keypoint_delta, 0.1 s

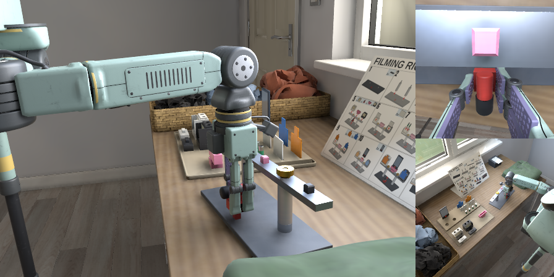R 38 323 667, 1 100 0, 35 0 -94, 31. Base. Camera 376, -1 29 96, 100 5 0

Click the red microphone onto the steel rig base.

R499503500504500492497500510 B500500500
